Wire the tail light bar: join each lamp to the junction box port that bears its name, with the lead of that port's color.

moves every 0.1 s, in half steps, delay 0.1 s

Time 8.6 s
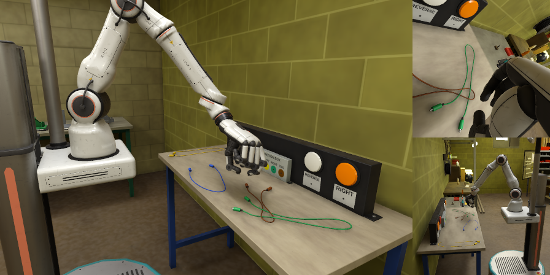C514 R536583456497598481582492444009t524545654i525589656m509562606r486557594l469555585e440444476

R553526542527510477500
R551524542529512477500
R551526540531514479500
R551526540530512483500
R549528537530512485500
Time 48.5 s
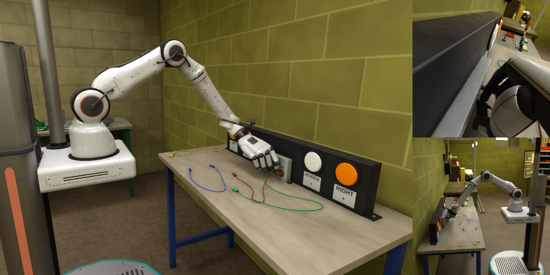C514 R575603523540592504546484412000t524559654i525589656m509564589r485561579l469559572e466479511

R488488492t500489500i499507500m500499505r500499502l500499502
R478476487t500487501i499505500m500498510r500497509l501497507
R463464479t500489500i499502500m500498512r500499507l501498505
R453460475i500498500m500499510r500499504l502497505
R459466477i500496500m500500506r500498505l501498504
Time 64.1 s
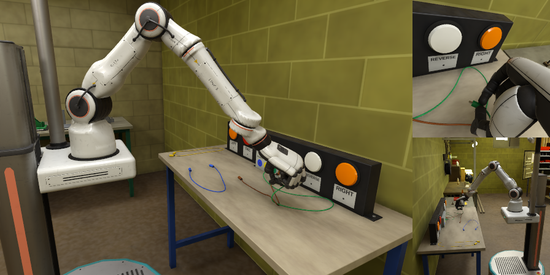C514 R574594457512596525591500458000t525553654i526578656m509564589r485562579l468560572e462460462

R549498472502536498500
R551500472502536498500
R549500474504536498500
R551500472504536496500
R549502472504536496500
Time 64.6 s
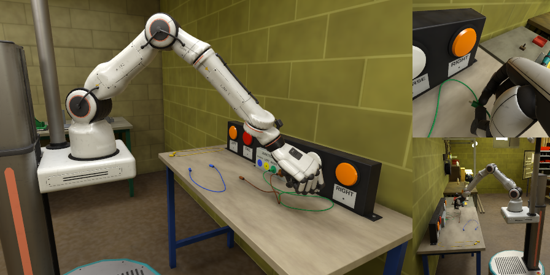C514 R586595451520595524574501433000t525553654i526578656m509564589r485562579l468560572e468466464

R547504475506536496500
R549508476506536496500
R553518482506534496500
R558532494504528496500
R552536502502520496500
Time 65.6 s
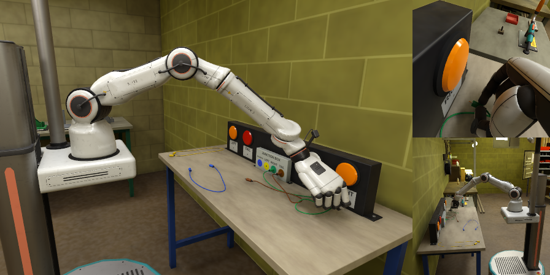C514 R608605446532592521542506410000t525553654i526578656m509564589r485561579l468560572e482489467

R500498500t501506497i501494497r500500499
Rl501500500
hold
hold
hold
R514494508500496500500
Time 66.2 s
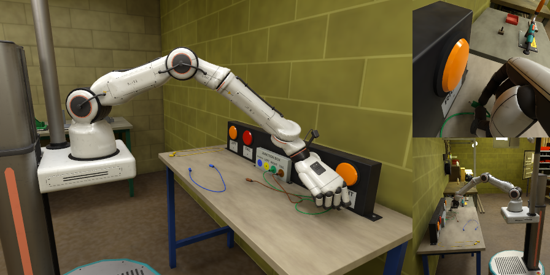C514 R608605446532592521542505410000t525553654i526578656m509564588r485561579l469560571e482489467

R530494515500492500500
R528496515500492500500
R520496509t501508496i501493496m500500501
R514494506t501507497
R510496506i501494497
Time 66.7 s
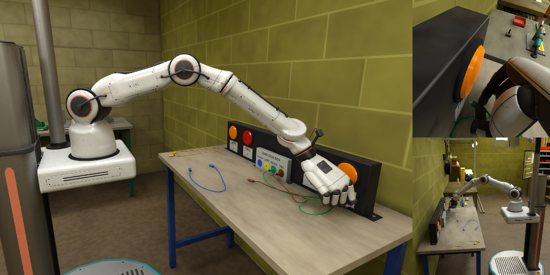C514 R615604449531592522547506412000t525553654i526578656m509564588r485561579l469560571e484495467

R506498506
R502496504500500498500
R500496502500500496500
R500496502502500496500
R500496502502500496500t502509496i502492496
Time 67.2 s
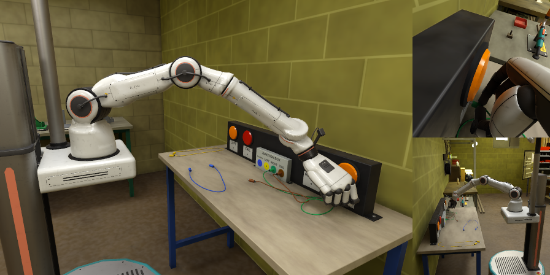C514 R616604449532592522547505412000t525553654i526578656m509564589r485561579l469560571e485496468

R502494502502500496500t501508496i501493496
R502494502502500496500t502510495i502491495
R500494502502500496500t502512494i502489494
R500494502t503513493i503488493
R502494504502500496500t503515492i503486492
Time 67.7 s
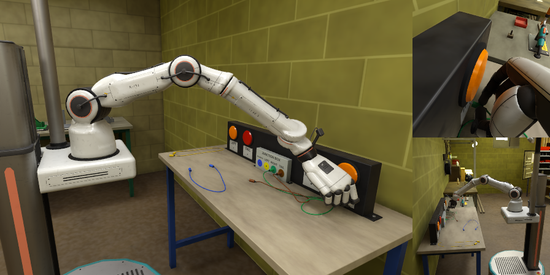C514 R616604450535590524547505412000t525553654i526578656m509564589r485561579l469560571e484495467

R504492506t503517491i503484490
R506490508
R508490510500498498500
R510492512
R510490514
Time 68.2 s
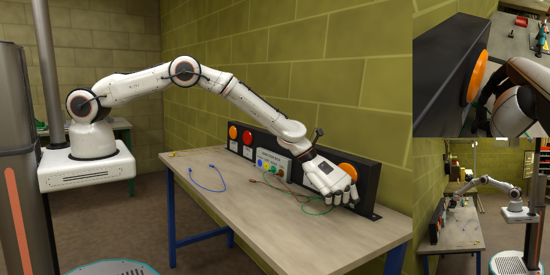C514 R617604450536590525546506412000t524553654i527579656m509564589r485561579l469560571e484495467

R510490514
hold
R506492510
hold
hold
R502494506
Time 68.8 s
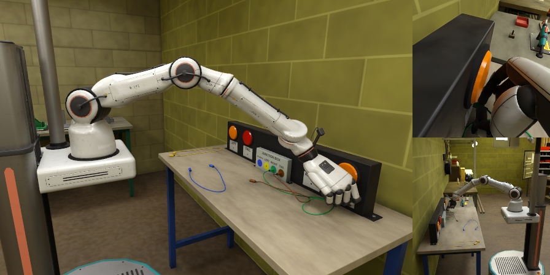C514 R618603451536590525546506412000t523554654i527579657m509564589r485561579l469560571e485496468

R496496500t504512494i502487493
Rt501504498i500496498
Rt500499500i500501500l500500501
Rl500500501
R498498502t499498500i500502500l501500500
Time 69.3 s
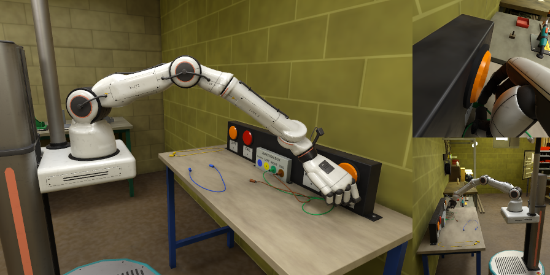C514 R618603451537590525547505412000t524553654i527580657m509564589r485561579l468560572e485495468

Rt500497500i500502500l501500500
Ri500502500
Ri500502500
R496496498t500499500i499503500m500499504r500499502l500499502
R486488494t500495501i498507500m500499508r501495505l502496504
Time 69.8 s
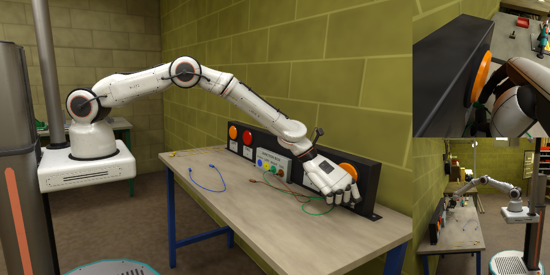C514 R618603451537590525547505412002t524550654i527583657m509564590r485561579l468560572e485495468

R476476489m500499508r500499507l502496506
R463462481m500500509r500499505l501498508
R453458475t501498500m500499508r500499509l500499507
R457464479m500500503
R468476487m500500503r500499506
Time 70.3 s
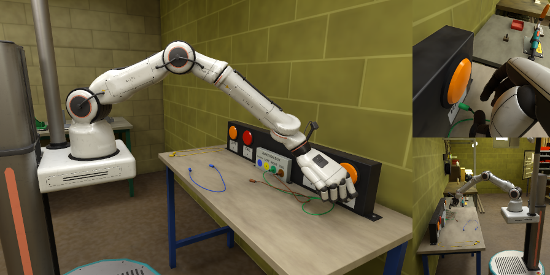C514 R609595446537589525547505412010t524544655i525590657m509562602r486557591l469555582e479482465

R482488495m500500502l501500502
hold
Rm500499502
R498498500
hold
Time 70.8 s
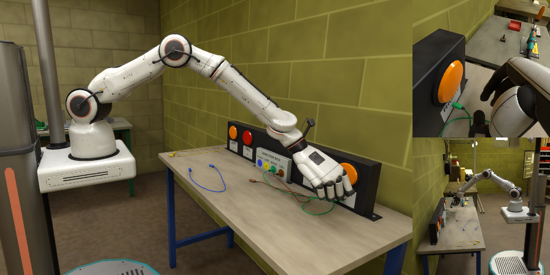C514 R607594445537590525547505412010t524544655i525590657m509562605r486557594l470555584e477480465

R492496506498494500500
R488496512496486500500
R481496523494476498500
R475496529494470498500
R469498535494466500500
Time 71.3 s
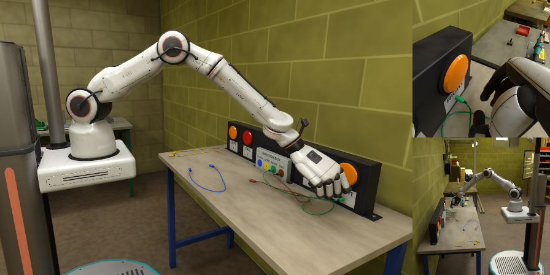C514 R603594449533591527561501420010t524544655i525590657m509561605r486557594l470555584e475476465

R467496537494464500500
R467498539494464500500
R467498539496464498500
R465500539498464498500
R465500537498464498500
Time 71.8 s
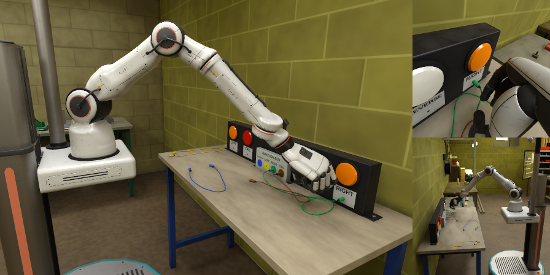C514 R595593460523592531584497445010t524544655i525590657m509561605r486557594l470555584e471470464

R463500539498464500500
R465500539498464500500
R465500537500464500500
R467500537500462500500
R469498537500464500500
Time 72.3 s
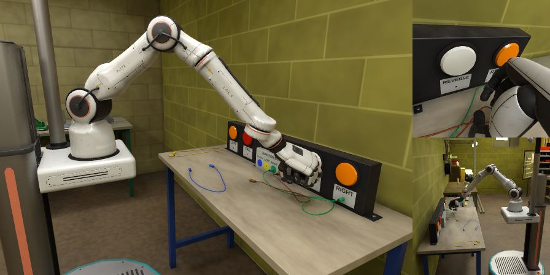C514 R586594470513593534597495477010t525544655i525590657m509561605r486557594l470555584e469468462

R469496539500464498500
R469496537500464498500
R469498537500462500500
R471498537500464500500
R471498537500462500500
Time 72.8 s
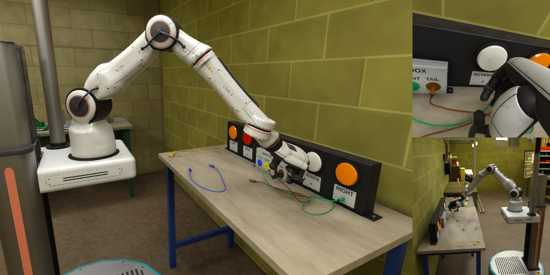C514 R577594481501594535599494511010t525544655i525590657m509561605r486557594l470555584e469468462

R473496535500462500500
R473496535500464500500
R473498535498464500500
R473498535498464500500
R473498535498464502500
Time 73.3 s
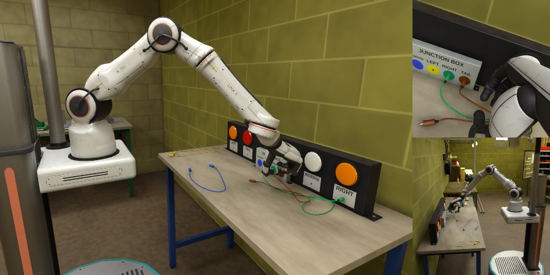C514 R570594489491594532591495541010t525544655i525590657m509561605r486557594l470555584e470469462

R473498533498464502500
R473498531496464500500
R475502531496464500500
R475506529496466502500
R477510525496470502500
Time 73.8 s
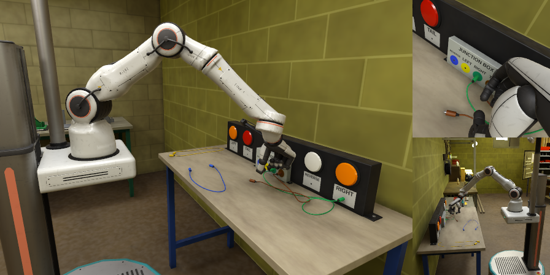C514 R562595498480596522570498572010t525544655i525590657m509561605r486557594l470555584e473473465

R483510519498476500500
R488508510498486500500
R494502504500494500500
R496500502
R498500500500500500500
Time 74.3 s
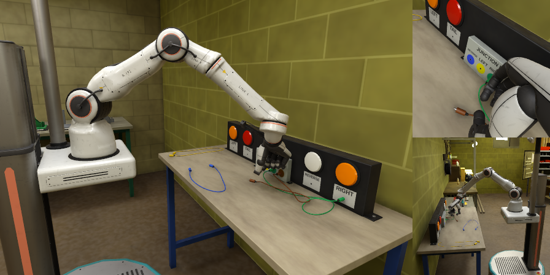C514 R559597501477596517560500580010t525544655i525590657m509561605r486557594l470555584e475475467

R498498500
hold
R496498500
R488508502
R478520507500500502500
R472534513
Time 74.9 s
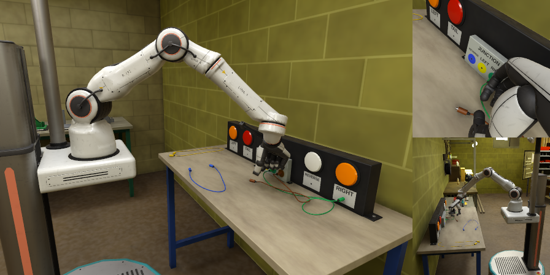C514 R558598501477596517560500580010t525544655i525590657m509561605r486557594l470555584e475475467

R474544517500498500500
R482542515
R492534508
R498524504500500498500
R496520504
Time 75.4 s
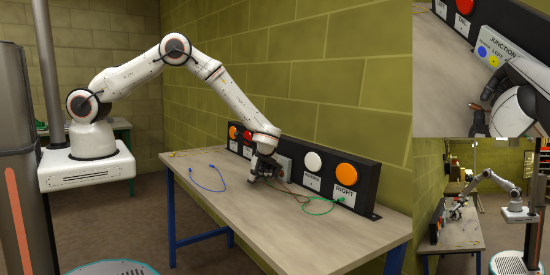C514 R554609504477596517559500580010t525544655i525590657m509561605r486557593l470555584e477479468

R498510502
R498502500
Rr500500501
Rt500502500i500497500
Rt499504500i500495500
hold
Rt500503500i501495500
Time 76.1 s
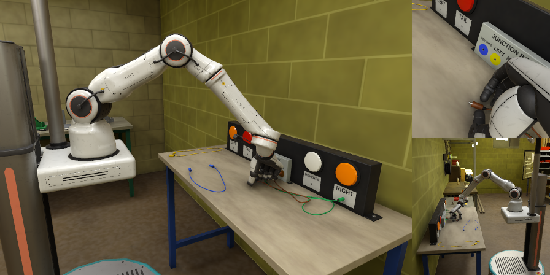C514 R554610505477596517560500580007t525546654i525587656m509561605r486557594l470555584e478480468

Rt500502500i501495500
Rt500502500
Rt500503500i500495500
Rt500503501i500496501
Rt500503501i500495501
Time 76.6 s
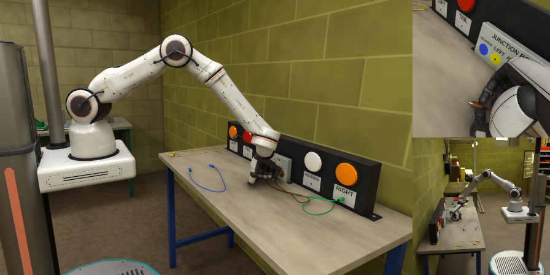C514 R554610505477596517560500580000t525550654i526580657m509561605r486557594l470555584e478480468

Rt500503499i500496498r500500499
Rt501511495i502489494m500500496r500500496l500501497
Rt502518491i504483489m500499495l501501496
Rt502519491i504482490r500500496
Rm500500495r500500496l501501496
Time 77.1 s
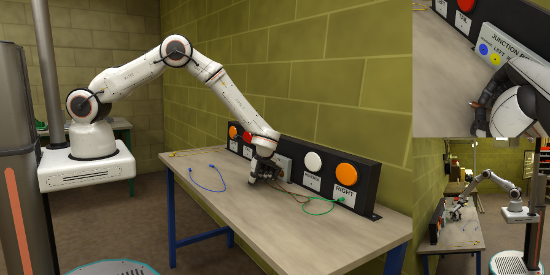C514 R554610505477596517560500580000t525552654i526577656m509561601r486557590l470556581e478480468

Rm500500495r500500496
Rr500501496l501501497
Rm500500496r500501496l500501497
R496498500m500500496r500501496l500501497
R496482500
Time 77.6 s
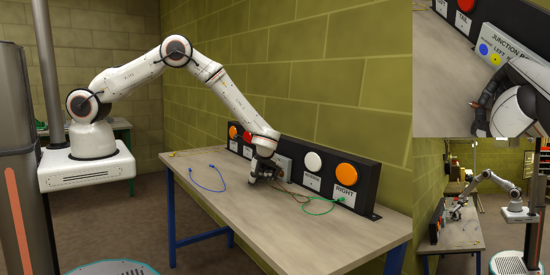C514 R554610505477596517559500580000t524552654i526577656m509561595r486558584l470558576e478480468

R498460502500502500500t502517492i503484491m500501496r499501497l500501497
R498440510500512502500t502514493i503487492r499501497
R493436520502522504500t502513494i502488493l500501498
R491452528502530506500t502515493i500487492m500502498r500502498
R489472532500534506500t502516492i501485491
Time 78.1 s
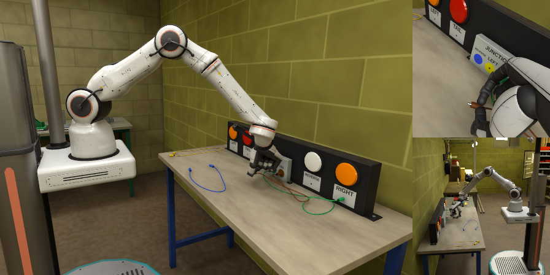C514 R553598508477595521569500573000t524552655i527577657m509562590r486559580l469559572e470469470

R489486532500536506500t503518491i504483490r500502499
R487488534500538506500t503519490
R487490532498536506500
R487492536498536504500i504482488
R487492536498538504500
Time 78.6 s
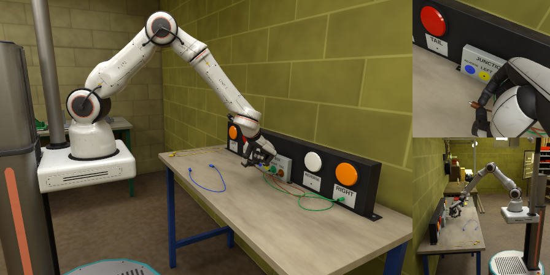C514 R551595517480594528589506545000t523552655i526577657m509564589r486560579l469559572e463460477

R485492536498538504500
R485492538496536502500
R485494540496536502500
R485494540498536502500
R485494542498538502500
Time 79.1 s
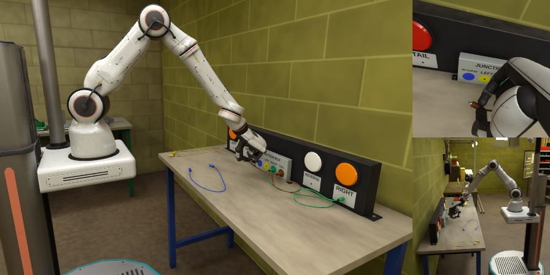C514 R548593528488594533599509511000t523552654i526577657m509564589r486561579l469559572e455455485

R483496545496538500500
R485496544496536500500
R483500545496536498500
R483500543496536498500
R483502545498538498500
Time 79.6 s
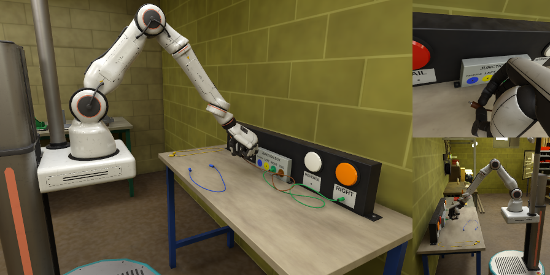C514 R545593540499594533596509475000t523552654i526577657m509564589r486561579l469559572e449453496

R485502544498536498500
R485504544498536498500
R485504542498536496500
R485504542500536496500
R485506542500538496500
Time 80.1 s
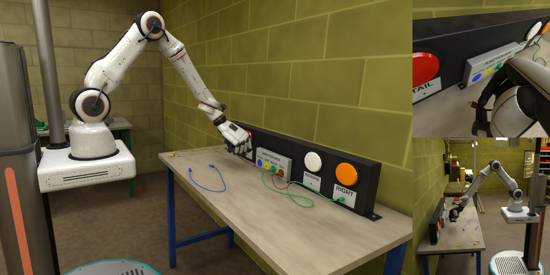C514 R542594551513595530582507443000t523552654i526577657m509564589r486561579l469559572e447457508

R487506542500538496500
R487508542502536496500
R489508540502536496500
R491512540502536496500
R501524542502532496500
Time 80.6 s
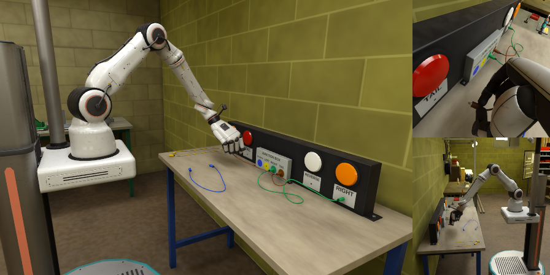C514 R540596562525594524559505419000t522552654i526577657m509564589r486561579l469559572e447464518

R513536542504526496500t504518491
R523536531502516498500
R523528517502506498500
R514514506
hold
